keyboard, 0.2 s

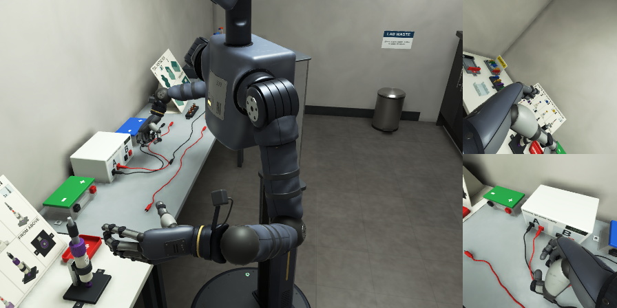R -350 774 1417, 26 80 -54, -94 33 2, 12, tips 17 27 106, 17 66 108, 6 43 74, -10 40 66, -22 39 59. L -200 488 597, -67 6 74, 74 2 67, 96, tips 15 12 123, 21 -106 124, 4 -106 125, -13 -107 122, -28 -104 102. Base. Camera 885, -1 50 87, 100 2 0

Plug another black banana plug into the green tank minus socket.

R> d29 f25 w25 k3 e3 j5
